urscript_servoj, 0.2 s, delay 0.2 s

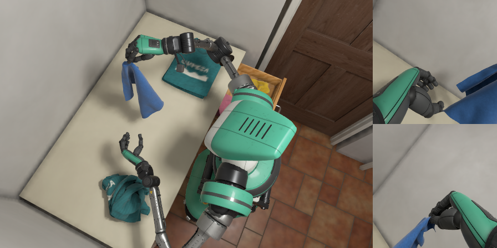R joints 95 51 -36 112 60 -70 33, 545 -153 1325, 66 27 -70, 66 25 71, 0, tips 13 42 125, 21 50 125, 6 51 126, -13 47 122, -28 49 110. L joints 65 70 -66 132 11 -22 150, 504 52 1050, 22 -96 -18, -97 -23 0, 38, tips 15 -20 124, 21 -73 125, 4 -73 125, -12 -74 122, -28 -76 109. Torso joints 214. Base. Camera 188 343 2187, 9 -34 -93, -95 -30 2
servoj([1.6578, 0.8901, -0.6230, 1.9614, 1.0499, -1.2131, 0.5779]) # right
rq_move(255) # right
set_thumb([0.013, 0.042, 0.125]) # right
set_index([0.021, 0.050, 0.125]) # right
set_middle([0.006, 0.051, 0.126]) # right
set_ring([-0.013, 0.047, 0.122]) # right
set_little([-0.028, 0.049, 0.110]) # right
servoj([1.1381, 1.2185, -1.1523, 2.3034, 0.2006, -0.3873, 2.6113]) # left
rq_move(153) # left
set_thumb([0.015, -0.020, 0.124]) # left
set_index([0.021, -0.073, 0.125]) # left
set_middle([0.004, -0.073, 0.125]) # left
set_ring([-0.012, -0.074, 0.122]) # left
set_little([-0.028, -0.076, 0.109]) # left
set_torso([0.214])
set_base([0.000, 0.000, 0.0000])

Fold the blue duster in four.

servoj([1.6576, 0.8903, -0.6225, 1.9615, 1.0507, -1.2123, 0.5773]) # right
rq_move(254) # right
set_thumb([0.021, 0.082, 0.103]) # right
set_index([0.019, 0.031, 0.116]) # right
set_middle([0.005, 0.038, 0.119]) # right
rq_move(154) # left
set_base([0.000, 0.000, 0.0005])
